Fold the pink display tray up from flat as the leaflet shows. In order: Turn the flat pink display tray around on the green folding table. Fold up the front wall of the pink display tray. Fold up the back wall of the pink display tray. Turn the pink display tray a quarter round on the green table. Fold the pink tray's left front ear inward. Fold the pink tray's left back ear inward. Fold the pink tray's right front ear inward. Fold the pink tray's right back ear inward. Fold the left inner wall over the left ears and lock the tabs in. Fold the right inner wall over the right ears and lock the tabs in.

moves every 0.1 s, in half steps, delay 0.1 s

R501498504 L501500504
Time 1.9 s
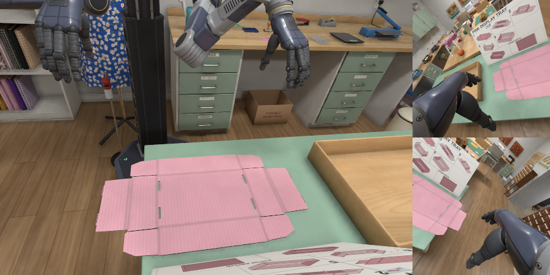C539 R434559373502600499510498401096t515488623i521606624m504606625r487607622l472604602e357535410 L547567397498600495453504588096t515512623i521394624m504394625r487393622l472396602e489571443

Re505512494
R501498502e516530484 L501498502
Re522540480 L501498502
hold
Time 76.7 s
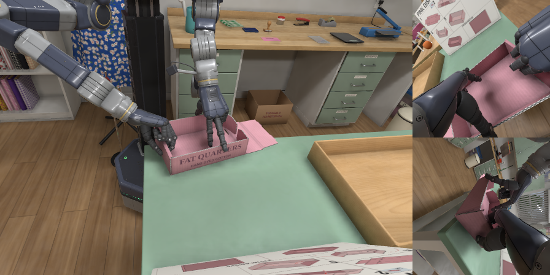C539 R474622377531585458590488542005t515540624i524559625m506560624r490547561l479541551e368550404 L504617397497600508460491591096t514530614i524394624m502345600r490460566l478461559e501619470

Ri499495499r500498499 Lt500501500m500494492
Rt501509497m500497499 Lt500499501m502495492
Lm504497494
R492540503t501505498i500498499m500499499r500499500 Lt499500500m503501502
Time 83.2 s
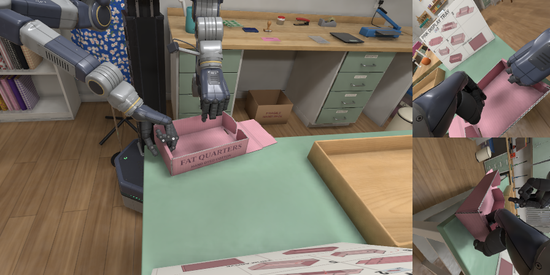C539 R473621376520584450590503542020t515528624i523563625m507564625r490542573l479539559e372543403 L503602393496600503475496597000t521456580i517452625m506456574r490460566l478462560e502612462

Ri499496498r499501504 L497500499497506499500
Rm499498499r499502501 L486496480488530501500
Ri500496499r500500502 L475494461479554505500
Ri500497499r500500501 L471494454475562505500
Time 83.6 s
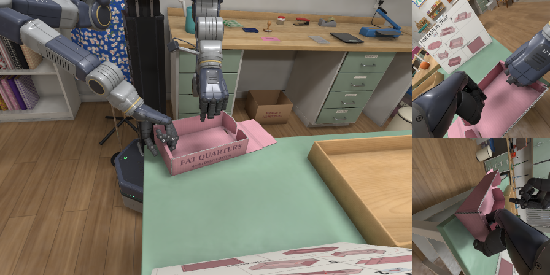C539 R473621376520584450590504542021t515528624i523564625m507564625r490542573l479539559e372543403 L501601391496600499485500599000t521456580i517452625m506456574r490460566l478462560e502612462

Rr500499500 L474494455475558505500
Ri500498500m500499500 L476494455475556505500
Rr500500499 L478494454475556505500
Rm500500501r500500499 L478494454476556504500
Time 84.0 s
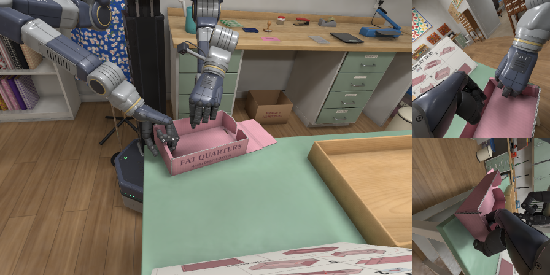C539 R474621376519584450590505542020t515528624i524563625m506564625r490541571l479539559e373543402 L494600379487598483534520592000t521456580i517452625m506456574r490460566l478462560e506611461

Ri500499500r500500498 L476498455477554506500
Rm500501500r500500498 L465518461480544506500
Ri499500500m500502500r500500498 L454538466485532503500
Ri499501500 L458540478491516501500
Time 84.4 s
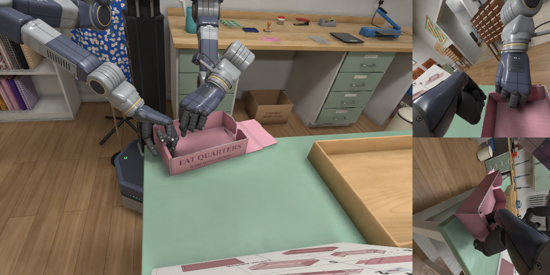C539 R473621376519585450590505542020t515528624i524563625m506564625r490541568l479539559e373543402 L489601370477594476561533572000t521456580i517452625m506456574r490460566l478462560e507608458

L474528491
Ri500501500r500499500 L487516499
Ri501501500 L497506502500500500500
Rr500499499 L501500502
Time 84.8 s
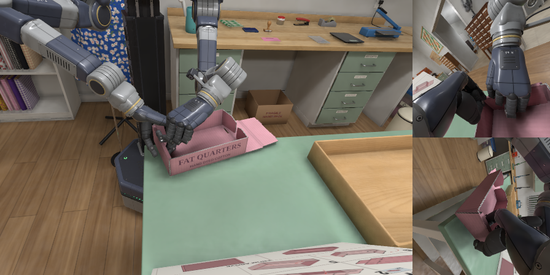C539 R473621376519585450590505542022t515528624i523564625m506565625r490541567l479539559e373542402 L482607367475593474566536567000t521456580i517452625m506456574r490460566l478462560e505609459

hold
Ri500501500
Rr501499500
L499498503
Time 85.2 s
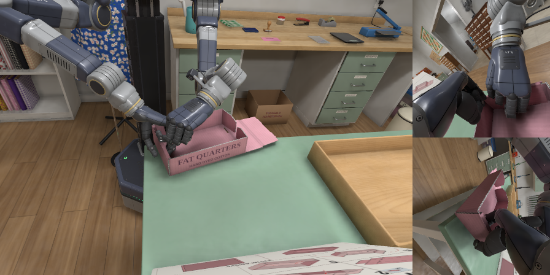C539 R473622376518585450590505542022t515528624i524565625m506565625r490540565l479539559e373542402 L482607367475593475566536567000t521456580i517452625m506456574r490460566l478462560e505609459

L499496503
Rr500499501
hold
hold
L492500496
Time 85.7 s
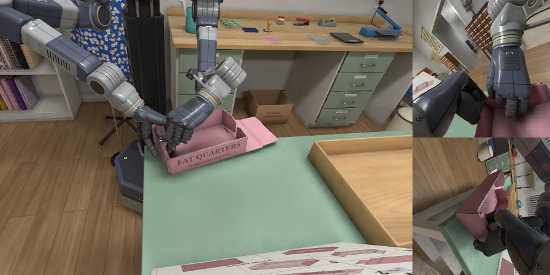C539 R473622376518585450590505543022t515528624i524566625m506565625r490540565l479539559e373542402 L482607367475593474566536567000t521456580i517452625m506456574r490460566l478462560e505609459

Rr500500502 L483502490
L485508493
L494514499
L498516501
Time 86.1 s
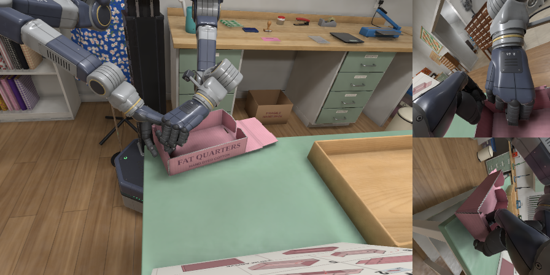C539 R473621376519585450590505543022t515528624i524566625m506565625r490540566l479539559e373542402 L480609365475593475566535567000t521456580i517452625m506456574r490460566l478462560e504609459

Rr499501501 L501514502
R497500502 L502510503
R497496502 L502508503
R495496503506500498500 L502508503i500501500
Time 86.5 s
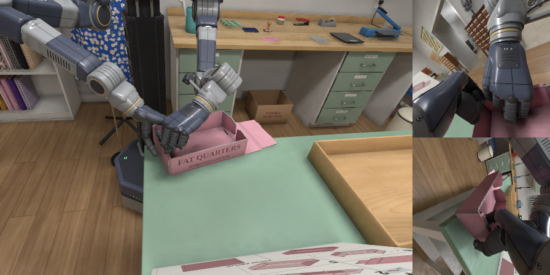C539 R473621376518585450590506543022t515528624i524566625m506565625r490541567l479539559e372542403 L480610365475593474565536566000t521456580i517452625m506456574r490460566l478462560e504609459

R495498506513498494500 L505510504
R493500507512496492500r500500499
R495500506508496494500 L503510505
R498500504505498497500
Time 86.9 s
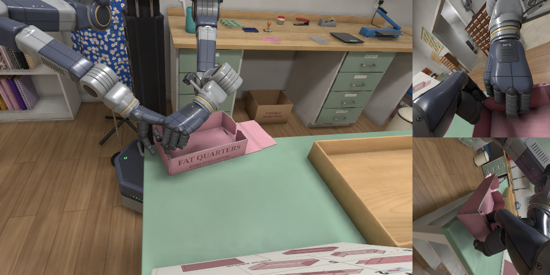C539 R471621377523587457590499544023t515528624i524566625m506566625r490540566l479539559e368549404 L480610365475593474565536566000t521456580i517452625m506456574r490460566l478462560e504610460

Li499501500
hold
Rr501500500
R501500502i500499501
R501508502 L504512502i500503499
R501514502i500499500 L504516502
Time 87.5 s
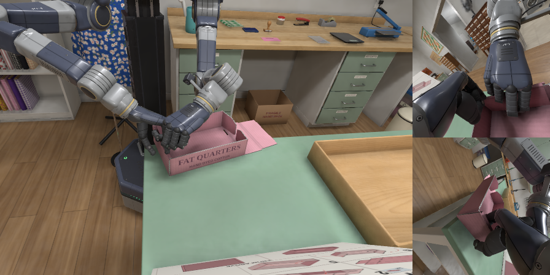C539 R471621377524588458589497545023t515528624i524566626m506566625r491540566l479539559e366552404 L480610365475593474565536566000t521456580i517451625m506456574r490460566l478462560e504610460

R499522503 L502520503
R499528503 L504524502
R499534503r499499502 L504528502
R498540504 L504532502i500504499
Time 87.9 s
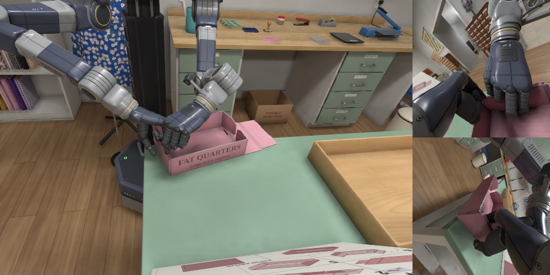C539 R472622377525587457589496544022t515528624i524565625m506566625r491541563l479539559e366553404 L480610365475593473565537566000t521456580i517450625m506456574r490460566l478462560e504610460

R495542503 L503534501i501505498
Li501506498
hold
Rr500500505 L504534499i501506498
Rr500500506
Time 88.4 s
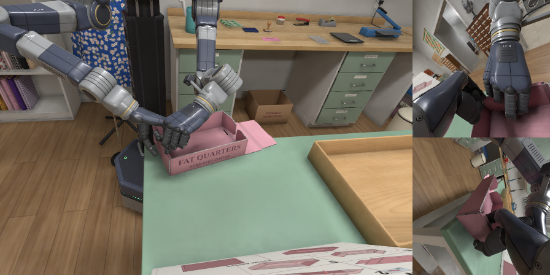C539 R472622377526586456590495544022t515528624i524565625m506566625r490540562l479539559e367554404 L480610365474592472565538566000t521456580i517451625m506456574r490460566l478462560e504610460

hold
Rt500504500i500496500m500496500
Ri500495500m500495500r500500505
R495542503t500504500i500495500m500495500r500500504
Rt500504500m500495500
Rt500504500i500500499m500500499 Li501506498
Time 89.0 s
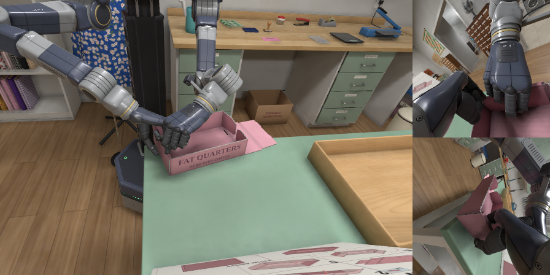C539 R473622377526586457589495544014t515533624i524561626m506561626r490541561l479539559e367554404 L480610366474592472565538566000t521456580i517451625m506456574r490460566l478462560e504610460

Rt500504500m500500499
Rt500504500 Li501506498
Rt500504500i500501500 Li501507497
Rt499504500
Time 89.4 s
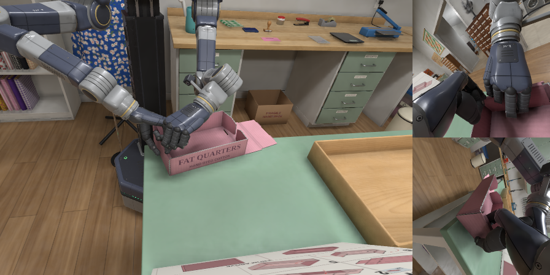C539 R473622377526586457589495544010t516538624i524562625m506562625r490541561l479539559e367554404 L480610366474592472565538566000t521456580i517450625m506456574r490460566l478462560e504610460

Rt499504500 Li501508497
Rt500503499i499499500m500498500
Rt501511495i499495499m500494498r500500503l500500498
Rt502519491i498491497m499491496r499500500
Rt502521491i499491497m499490496r500501498l501500497 Li501509497
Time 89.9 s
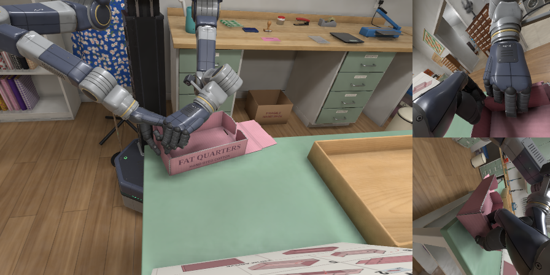C539 R473622377526586456589495544007t515540624i523561625m506561625r490542561l479539558e367554404 L480610366474592472565538566000t521456580i517450625m506456574r490460566l478462560e504610460

Ri499492497m499491496r500501498 Li502510496
Rl501501498
Rr500499499l500500498
Rl500500498 Li501509497
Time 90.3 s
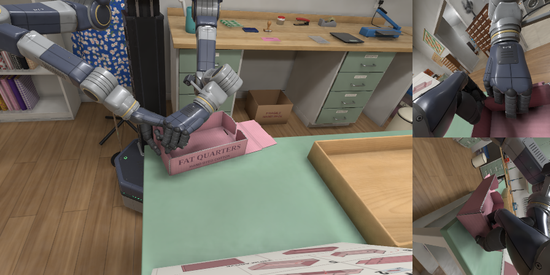C539 R473622377525587457589496545004t515540624i523559624m506559624r490545558l479540555e368554403 L480610365474592472565538566000t521456580i518453624m506456574r490460566l478462560e504610460

Rl500500498
hold
Rr500499499l500501498
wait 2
Rt499490500i500499500m500499500r500500501l501500501
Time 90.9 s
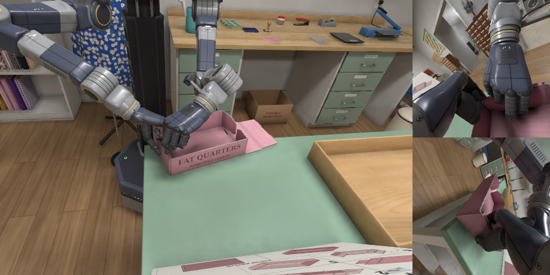C539 R473622377525587457589497545004t515540624i523559624m506559624r490545557l478541553e368553403 L480610365474592472565538566000t521456580i517451625m506456574r490460566l478462560e504610460

Rt500491500i500500501m500499500
Rt501491500i500499500m500499500
Rt500488501i500499500m500499500r500500501l501500500 Li502510496
Rt498490500i500499499
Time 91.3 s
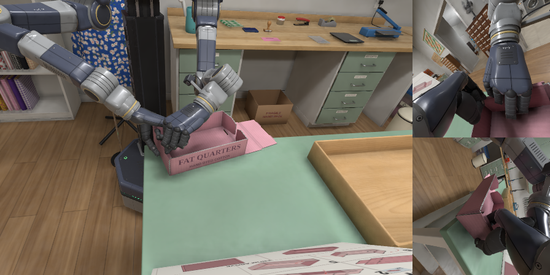C539 R473623377525587457589496545014t515531624i523559625m506559624r490545557l479540553e368554403 L480610365474592472565538566000t521456580i517451625m506456574r490460566l478462560e504610460

Rt498494500 Li502511496
Rt499499500
hold
hold
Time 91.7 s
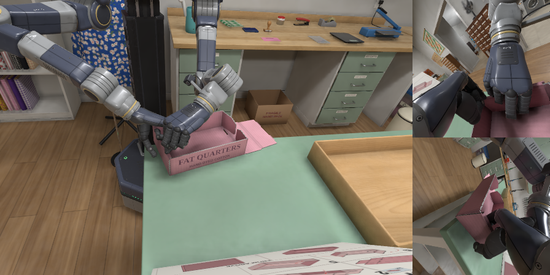C539 R473623377525587457589496545021t514523624i523559624m506559625r490545557l479540553e368554403 L480610365474592472565538566000t521456580i517451625m506456574r490460566l478462560e504610460

Ri497493498m499491496
hold
Rm499492496 Li502511495
Rr500500501
hold
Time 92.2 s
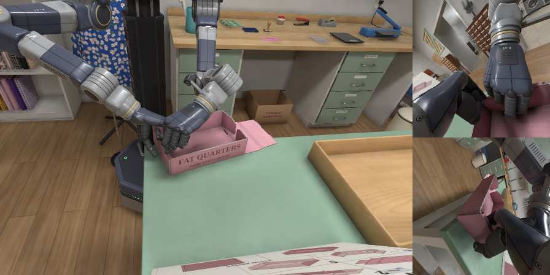C539 R473623377526587457589496545018t514524624i521557624m504557624r490545556l479540553e368554403 L480610365474592472565538566000t521456580i518451625m506456574r490460566l478462560e504610460

hold
Li500510496
Rr500500501
Li500511496
Li502512496
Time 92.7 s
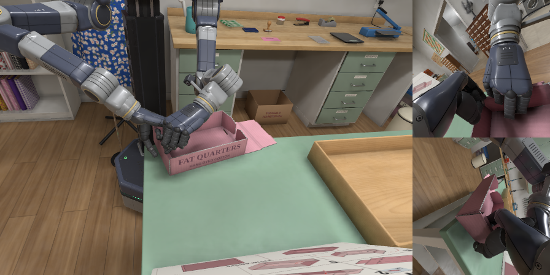C539 R473623377526587457589496545018t514524624i521556624m504556623r490544556l479540553e368554403 L480610366474592472565538565000t521456580i517451625m506456574r490460566l478462560e504610460

Li502513495
Li502513495
R486536500r500500501 L506532501i502511495
R488530501 L504516502i502511495
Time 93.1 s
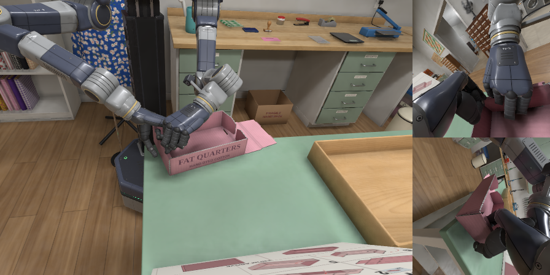C539 R473623377525587457589496545017t514524624i521556623m504556623r490544556l479540553e368554403 L480610365474592472565538566000t521456580i517452624m506456574r490460566l478462560e504610460

R490524502 L505498504i502512495
R492518503 L512486506i503513494
R493512505 L524480510i503512495
R493510505r500500501 L537486515i500502499
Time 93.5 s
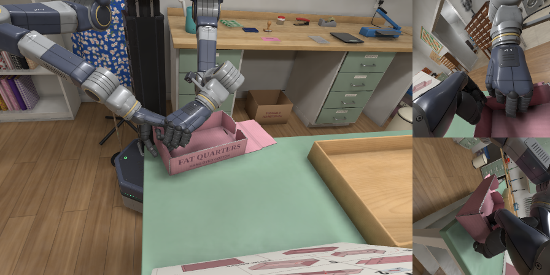C539 R474623378524587458589497545017t514524624i521556623m504556623r490544556l479540553e368553403 L482609366475593474566536567000t521456580i519462620m506456574r490460566l478462560e505609459

R497506502 L545498520i499496502
L533502516i499497501
Ri500498499 Li500497501
Ri500498499m500498499
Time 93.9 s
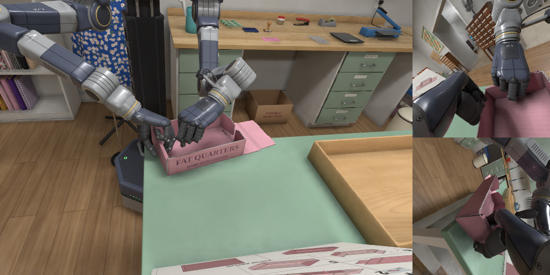C539 R473623378524588458589497545014t514524624i520553622m504552621r490544556l479540553e368552403 L489607369475593474566536566000t521457580i518457623m506456574r490460566l478462560e508610460

Ri500497499
Ri499497499
hold
Rm500497498 L501502502
Rm500495497 L501504502
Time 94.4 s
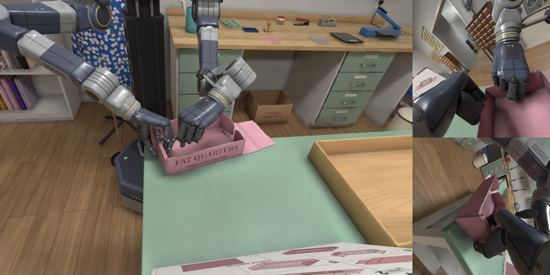C539 R473623378524588458589497545012t514524624i519551622m504551621r490544556l479540553e368552403 L489608369475593474566536567000t521457580i518456623m506456574r490460566l478462560e508610460

Rm500495497
Ri500498499m500495497
Ri500497499
hold
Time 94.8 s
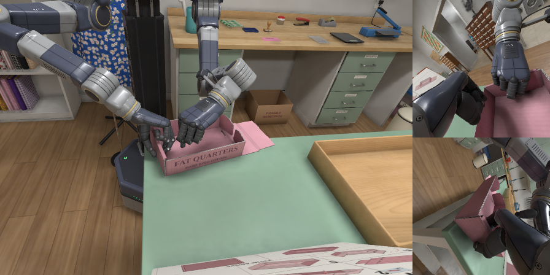C539 R473623378524588458589497545009t514524624i519549621m504547619r490544556l479540553e368552403 L489608369475593474566536567000t521457580i518456623m506456574r490460566l478462560e508610460

R499502503t501505500i501503502m501501501r500497505l500499505
R498500504t502513498i504510504m502510506r500496509l500499506 L496510501
R495498503503502501500t502519496i503507502m502506504r500497506l500500503 L488526501
R496500501t501505500i503510503m502512505 L491530497
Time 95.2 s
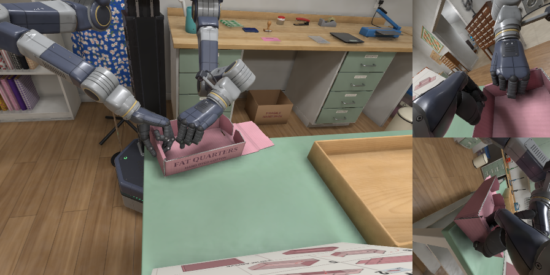C539 R472623378524588458589497545012t514527624i522554623m505552622r490541560l479539557e368552404 L488610369475593475566536567000t521457580i518456623m506456574r490460566l478462560e508610461

R497504499503500501500t501505500r500500503l500500502 L500524493
R497504499t501504500r500500504l500500502 L506514491
R494502499503498498500 L508506490
R493504497t501505500r500499505l501500501 L506500491
